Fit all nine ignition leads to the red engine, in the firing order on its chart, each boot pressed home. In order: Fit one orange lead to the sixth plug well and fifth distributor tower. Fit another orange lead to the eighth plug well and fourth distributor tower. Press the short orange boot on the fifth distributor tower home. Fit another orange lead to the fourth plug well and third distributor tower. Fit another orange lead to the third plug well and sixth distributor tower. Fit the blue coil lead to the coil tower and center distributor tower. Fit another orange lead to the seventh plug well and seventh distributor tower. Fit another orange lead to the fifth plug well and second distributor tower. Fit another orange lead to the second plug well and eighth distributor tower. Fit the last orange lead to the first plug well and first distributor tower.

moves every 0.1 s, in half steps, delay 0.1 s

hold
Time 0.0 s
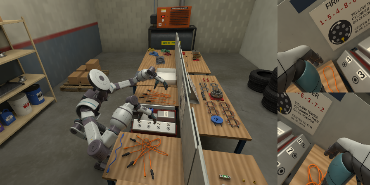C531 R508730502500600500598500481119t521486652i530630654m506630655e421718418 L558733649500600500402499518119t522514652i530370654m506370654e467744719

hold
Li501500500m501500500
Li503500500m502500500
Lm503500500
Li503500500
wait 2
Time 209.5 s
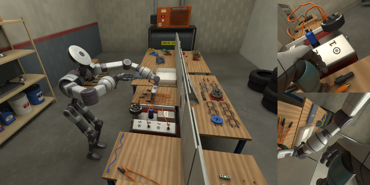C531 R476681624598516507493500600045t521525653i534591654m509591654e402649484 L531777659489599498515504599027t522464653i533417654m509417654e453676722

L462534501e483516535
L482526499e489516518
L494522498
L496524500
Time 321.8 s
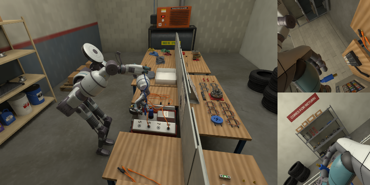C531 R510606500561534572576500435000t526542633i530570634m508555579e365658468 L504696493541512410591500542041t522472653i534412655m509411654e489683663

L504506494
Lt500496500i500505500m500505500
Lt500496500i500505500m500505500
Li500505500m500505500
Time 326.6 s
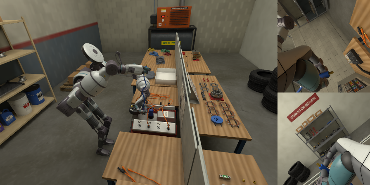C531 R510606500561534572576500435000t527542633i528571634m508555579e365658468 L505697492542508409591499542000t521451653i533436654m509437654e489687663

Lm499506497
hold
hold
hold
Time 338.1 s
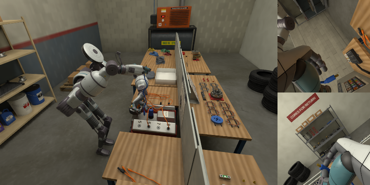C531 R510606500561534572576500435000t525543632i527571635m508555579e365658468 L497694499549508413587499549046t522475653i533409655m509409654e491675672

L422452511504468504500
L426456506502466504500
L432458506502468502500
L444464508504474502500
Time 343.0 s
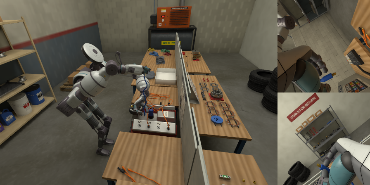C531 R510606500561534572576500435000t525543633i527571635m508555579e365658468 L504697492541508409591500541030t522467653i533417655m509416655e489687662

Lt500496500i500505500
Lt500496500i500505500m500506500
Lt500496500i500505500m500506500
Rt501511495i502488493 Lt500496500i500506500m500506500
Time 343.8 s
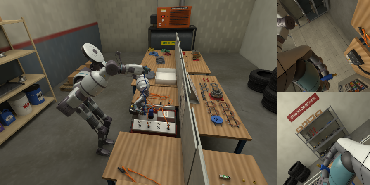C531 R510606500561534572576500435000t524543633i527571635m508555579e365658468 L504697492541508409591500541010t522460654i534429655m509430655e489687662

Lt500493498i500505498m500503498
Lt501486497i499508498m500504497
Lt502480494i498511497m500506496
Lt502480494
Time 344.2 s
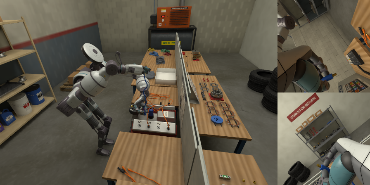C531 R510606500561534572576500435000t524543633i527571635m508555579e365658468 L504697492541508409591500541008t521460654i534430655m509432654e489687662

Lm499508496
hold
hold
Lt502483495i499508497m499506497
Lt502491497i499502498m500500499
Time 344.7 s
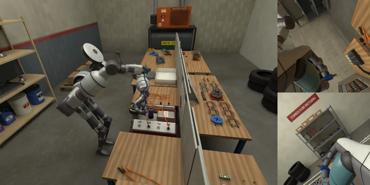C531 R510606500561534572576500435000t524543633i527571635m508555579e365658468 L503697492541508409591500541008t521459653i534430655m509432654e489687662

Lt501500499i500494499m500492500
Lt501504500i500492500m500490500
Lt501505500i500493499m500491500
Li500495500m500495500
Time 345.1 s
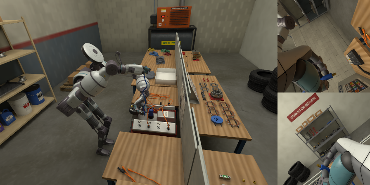C531 R510606500561534572576500435000t524543633i527571635m508555579e365658468 L503696492541508409591500541014t521459653i534425655m509425654e489687662

Li500498500m500499500
hold
L500502502i500501500
L500508502
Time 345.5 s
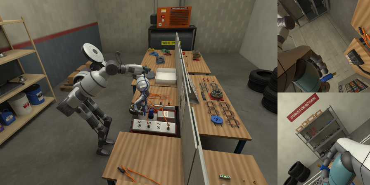C531 R510606500561534572576500435000t524543633i527571635m508555579e365658468 L503696492541508409591500541022t522463653i534420655m509421654e489687662

L500510502t500497500i500503500m500503500
Lt500496500i500505500m500504500
Lm500504500
Lt499497500i500505500m500504500
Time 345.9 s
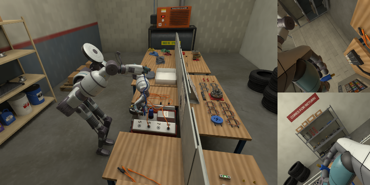C531 R510606500561534572576500435000t524543633i527571635m508555579e365658468 L504698492541508409591500541016t522460653i534424655m509424654e489688663

Lt499497500i500505500m500504500
Lt500497500i500505500m500504500
Lt500501500i499500500m500505500
Lt501497499i499502499m500501499
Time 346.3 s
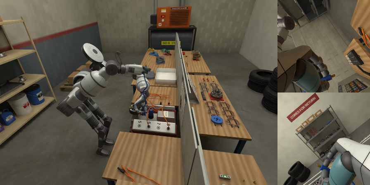C531 R510606500561534572576500435000t524543633i527571635m508555579e365658468 L503698492541508409591500541011t521459653i534428655m509427655e489688663

Lt501490497i499505498m500503498
Lt501484495i499507497m500504497
Lt501488497i499505498m500503498
Li499506498m499504498
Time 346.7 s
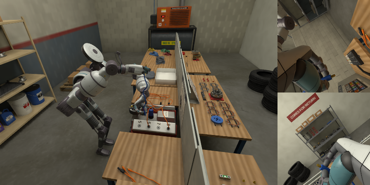C531 R510606500561534572576500435000t524543633i527571635m508555579e365658468 L503698492541508409591500541008t521458653i533429654m509428654e489688663

hold
hold
Lt501489497
Lt501493498i499503499m500502499
Lt501500500i500497500m500497500
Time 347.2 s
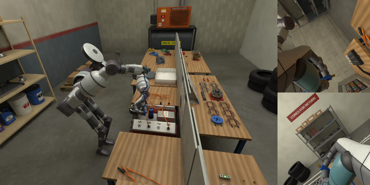C531 R510606500561534572576500435000t524543633i527571635m508555579e365658468 L503698492541508409591500541009t521457653i534429654m509428654e489688663

Lt500505500i500493500m501494500
Lt500506501m500494501
Li500495500
Lt500502500i500498500
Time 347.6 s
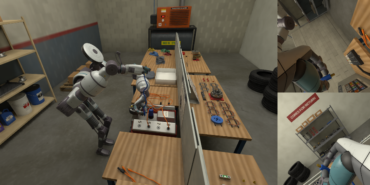C531 R510606500561534572576500435000t524543633i527571635m508555579e365658468 L503698492541508409591500541019t521462653i534422654m509422654e489688663

hold
hold
L502498498
Lt500498500i500501500m500502499
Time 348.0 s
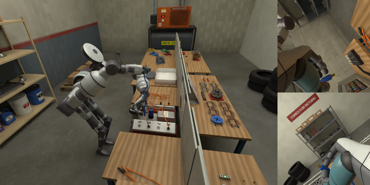C531 R510606500561534572576500435000t524543633i527571635m508555579e365658468 L503698492541508409591500541021t521463653i534421654m509421655e489688662

L500498498t500495500i500504500m500506499
Lm500505500
Lt500496500i500505500m500504500
Lt500496500i500505500m500504500
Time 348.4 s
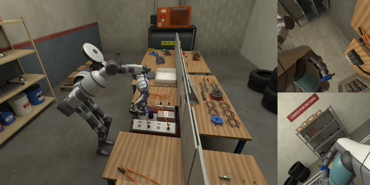C531 R510606500561534572576500435000t524543633i527571635m508555579e365658468 L504698492541508409591500541013t521459653i534424655m509426654e489688662

Lt500499500i500505500m500505500
Li500501500m501500500
Lt501493498i499502499m500501499
Lt502486496i499504498m500504497
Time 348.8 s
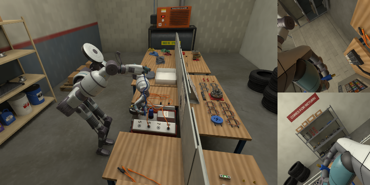C531 R510606500561534572576500435000t524543633i527571635m508555579e365658468 L504698492541508409591500541011t521459654i534427655m509429655e489688662

Lt502483494i499507497m499507496
Lt502484495i499509497m499508497
hold
hold
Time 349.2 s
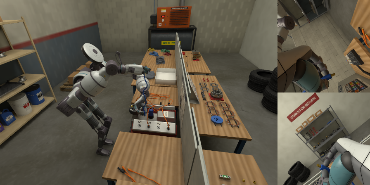C531 R510606500561534572576500435000t524543633i527571635m508555579e365658468 L504698492541508409591500541008t522456653i534427654m509428654e489688662

B498498500
B493494500
B485487500
B477480500
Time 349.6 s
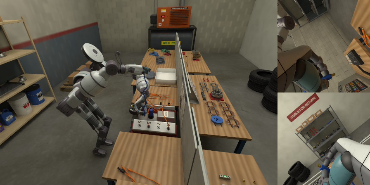C531 R509606500561534572576500435000t524543633i527571635m508555579e363658467 L503698491541508409591500541008t522456653i534427654m509428654e487688661

L490498494 B470474500
B465469499
B461466499
Ri503487492 B460465500
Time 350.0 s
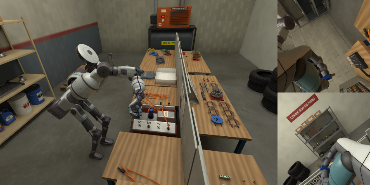C531 R492606490561534571576500435000t524543633i527571635m508555579e345658456 L486698481541508409591500541008t522456653i534427654m509428654e469688650

B461466500
B463468500
B467471500
B472476500
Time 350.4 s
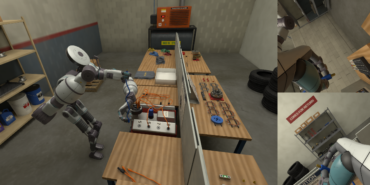C531 R473606478561534572576500435000t524543633i529571634m508555579e327658446 L467698470541508409591500541008t522456653i534427654m509428654e451688640

B479482499
B487488499
B495495500
Rt503511496
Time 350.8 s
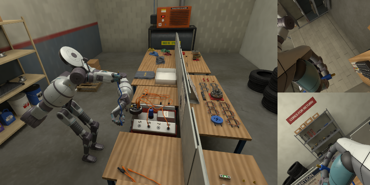C531 R463606472561534571576500435000t524543633i529571634m508555579e319658441 L457697464541508409591499541008t522456653i534427654m509428654e444688635

hold
hold
hold
hold
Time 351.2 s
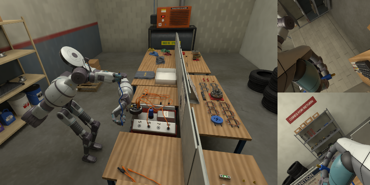C531 R466606474561534571576500435000t524542633i529571634m508555579e320658442 L460698466541508409591500541008t522456653i534427654m509428654e444688636

hold
hold
hold
hold
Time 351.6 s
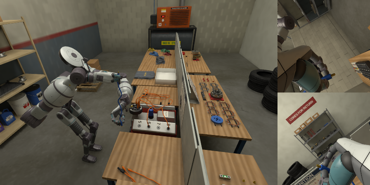C531 R464606473561534571576500435000t524542633i529571634m508555579e320658441 L459698465541508409591500541008t522456653i534427654m509428654e444688635

hold
hold
Re504504500
Re510516498
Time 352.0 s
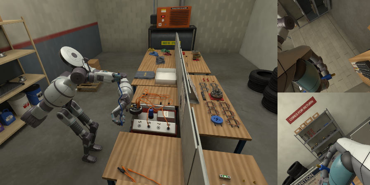C531 R464606473561534571576500435000t524542633i529571634m508555579e320659442 L459698465541508409591500541008t522456653i534427654m509428654e444688636

Re516520499
Re516520499
Re516522499
Re516520499
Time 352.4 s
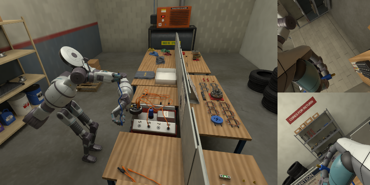C531 R465606473561534571576500435000t524542633i529571634m508555579e323663441 L459698465541508409591500541008t522456653i534427654m509428654e444688636

Re516518499
Re518520501 Le500502500
R500500500e522524503
Rt504512495i501488493e524522503
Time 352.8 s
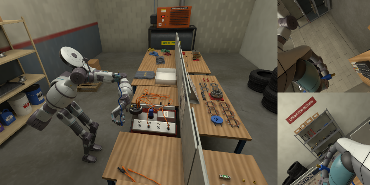C531 R464606473561534571576500435000t524542633i529571634m508555579e326666441 L459698465541508409591500541008t522456653i534427654m509428654e444688636

Re524524503
Re522524503
Re530528505
Re530526505
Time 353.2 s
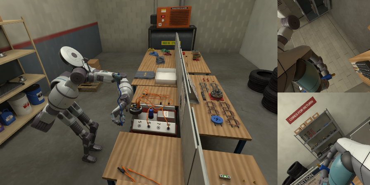C531 R464606473561534571576500435000t525542633i527571634m508555579e332673442 L459698465541508409591500541008t522456653i534427654m509428654e444688636

Re534526507
Re538534509
R500498500e534526509
Re518514505
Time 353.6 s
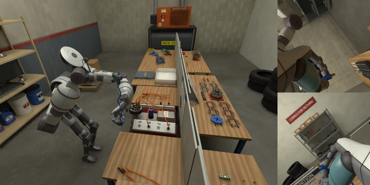C531 R464606473561534571576500435000t525542633i527571634m508555579e339679444 L459697465541508409591500541008t522456653i534427654m509428654e444688636

hold
hold
hold
hold
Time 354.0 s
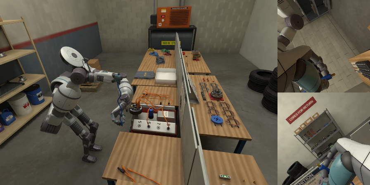C531 R465606473561534571576500435000t525542633i527571634m508555579e340679444 L459698465541508409591500541008t522456653i534427654m509428654e444688636

R500516508494504492500 L499488520502500502500
R497534516489508484500t502511495i502489494 L497472542506500502500t502482494i498509497m500508496
R491548524485512475500 L496460556508500502500
R487550528481514471500t502510496i502490495 L494460558508500502500
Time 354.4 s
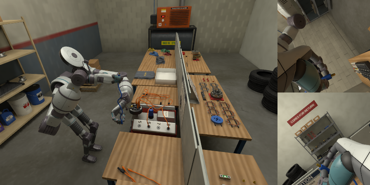C531 R465611475566533567573491432000t525542633i527571634m508555579e331683442 L458694470541511409591500541008t522456653i534427654m509428654e446680643

R487554530479512469500 L494462558506500504500
R491556530479512471500 L496462556506500504500
R493556528479510471500t502510496i502491495 L498464554508500504500
R493554526479510471500e432494498 L498462554508502502500
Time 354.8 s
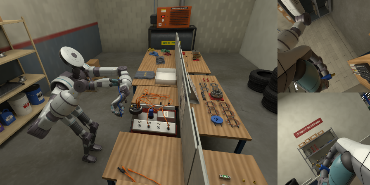C531 R463622481579527555561465429001t525542633i527571634m508555579e313685440 L457686483541516410591500542008t522456653i534427654m509428654e448668654

R493548526481508475500e446494498 L498466550506502502500
R493544524481506479500e468506501 L497468544506500502500
R495542520481506479500e486530504 L497472542506500502500
R497542518483506479500e498548506 L499472540506500502500
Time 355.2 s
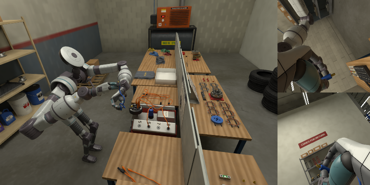C531 R461630485585520548551447432000t525542633i528571634m508555579e306685440 L456680492540520411591500541008t522456653i534427654m509428654e447660662

R497542520483504479500 L499472540506500502500
R497544520481504477500 L499468544506500502500
R495548522477506475500 L496466552506502504500
R495552522473506475500 L496462556506500504500
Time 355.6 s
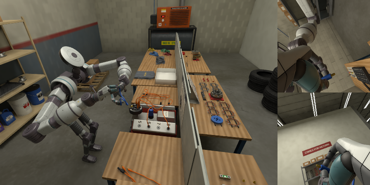C531 R460640490590512542537429440000t525542633i528571634m508555579e308706444 L456673502540525412591500541008t522456653i534427654m509428654e445648673

R495554524473506475500 L496460556508500502500
R493554524473504473500 L496460556508500502500
R495554522473504473500 L496462558508500504500
R497554522471502475500 L496466558508500504500
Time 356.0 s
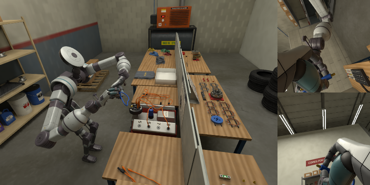C531 R458650495593503537520413456000t525542633i528571634m508555579e312736457 L455665515540531413591500542008t522456653i534427655m509428654e441638683

R497552524471502475500 L496470560508502502500
R497552526471502475500 L496476564508502502500
R499552524471500475500 L494482566506500504500
R499550524469500477500e548602618 L492484566506500504500
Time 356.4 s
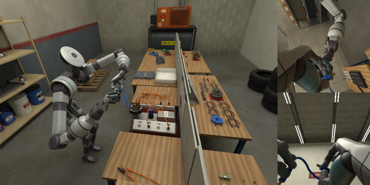C531 R457661499593494535503403475001t525542633i528571634m508555579e319762478 L453660528538536415591500541008t522456653i534427654m509428654e436631695

R499550526469500477500e550586616 L494488566508500502500
R499544530469500477500e549566604 L494488566508500502500
R501538532469498477500e547546586 L492488566508500504500
R503532536469498477500e544530564 L492488566508500504500
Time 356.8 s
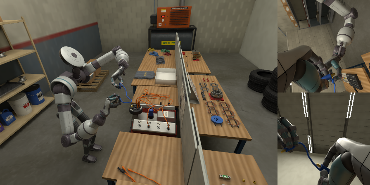C531 R456671505592486537486401498001t525542633i528571634m508555579e328777500 L452657542538541417591500541008t522456653i534427654m509428654e430627706

R507526542469498477500e540516545 L492488566508502502500
R509520544467498479500e539506529 L494490566508500502500
R508514548467496481500 L492488566506500504500
R506514548467496481500 L492490566506500504500
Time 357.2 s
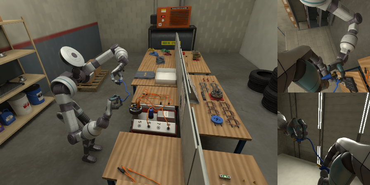C531 R457676514589481541471407521001t525542634i528571634m508555579e335780508 L450655556537546420591500542008t522456653i534427654m509428654e423625717

R506514550467496481500 L494490568508500504500e464488547
R508514550465496483500 L492488568508500502500
R506516548465494483500 L492488566508502502500
R504516548465494483500 L492488566508502504500
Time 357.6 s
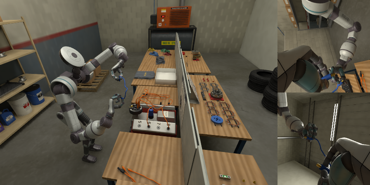C531 R458680525585480548458419542001t525542634i528571634m508555579e341778507 L448653571536551422591500541008t522456653i534427654m509428654e416623728

R506518548466494485500 L492490566508500504500
R506516550464494487500e523480479 L494488566508500504500e474518545
R506516550464494487500 L492490566508500504500e476524545
R506516550464494487500 L494490568506500504500e477528543
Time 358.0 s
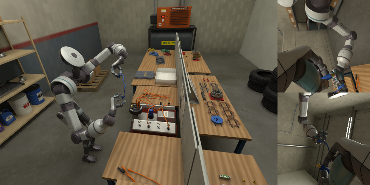C531 R459684535581483556447438558001t525542634i528571634m508555579e346774503 L446651584534556425591500541008t522456653i534427654m509428654e410626737

R506516548464494487500 L492490566506500502500e479532541
R506516548464494489500 L492488566508500502500e479528537
R506514548464494489500 L492488564508500504500e481528535
R504516550462492491500 L494488562508500504500e483530531
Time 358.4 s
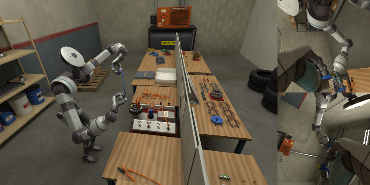C531 R460688546577490563439460569001t525542634i528571634m508555579e351768497 L444649599533561428591500541008t522456653i534427654m509428654e405633746

R504514550462492491500 L494492558506500504500e481522527
R506516550462492493500 L497494542504500502500
R506514550464492493500 L497494520
R504514546466492493500
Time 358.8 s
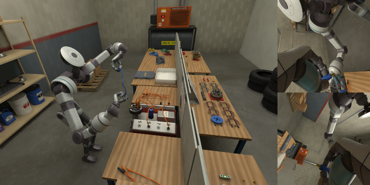C531 R461692557573503568433484573001t525542634i528571634m508555579e357760491 L443647610532564430591500542008t522456653i534427654m509428654e401636750

R505512536472494495500
R503508524480496497500
R500504512
R498498504498500500500
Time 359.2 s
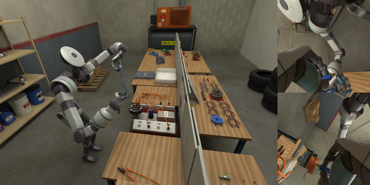C531 R462695564571512570430500571001t525542634i528570634m508555579e361755488 L443647609532564430591500541008t522456653i534427654m509428654e401636750

hold
hold
hold
hold
Rt501511495i501492496
